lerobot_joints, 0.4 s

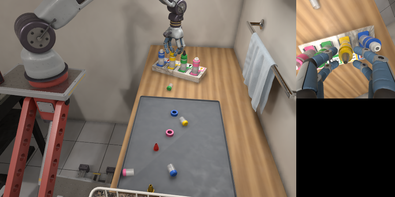R joints 45 57 74 0 50 -104, 664 -486 135, -1 1 -100, 53 85 1, 35, tips 18 -25 147, 18 26 147, -18 25 146, -18 -25 146. Torso joints 562. Base. Camera -582 -596 739, 78 17 -60, 20 -98 -1
{"j1.pos": 45.2, "j2.pos": 57.0, "j3.pos": 73.6, "j4.pos": 0.2, "j5.pos": 50.3, "j6.pos": -103.7, "grip.pos": 28, "thumb_x.pos": 18.1, "thumb_y.pos": -25.2, "thumb_z.pos": 146.9, "index_x.pos": 18.4, "index_y.pos": 25.9, "index_z.pos": 146.9, "middle_x.pos": -18.4, "middle_y.pos": 25.2, "middle_z.pos": 146.5, "ring_x.pos": -18.4, "ring_y.pos": -25.1, "ring_z.pos": 146.5, "t1.pos": 562.2, "forward.pos": 0.0, "left.pos": 0.0, "turn_left.pos": 0.0}

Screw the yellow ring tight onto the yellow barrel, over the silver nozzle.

{"j1.pos": 44.6, "j2.pos": 56.3, "j3.pos": 75.0, "j4.pos": -0.7, "j5.pos": 49.0, "j6.pos": -155.7, "grip.pos": 27, "thumb_x.pos": 18.1, "thumb_y.pos": -25.2, "thumb_z.pos": 146.9, "index_x.pos": 18.4, "index_y.pos": 25.8, "index_z.pos": 147.0, "middle_x.pos": -18.4, "middle_y.pos": 25.1, "middle_z.pos": 146.4, "ring_x.pos": -18.4, "ring_y.pos": -25.0, "ring_z.pos": 146.4, "t1.pos": 562.3, "forward.pos": 0.1, "left.pos": 0.0, "turn_left.pos": 0.0}
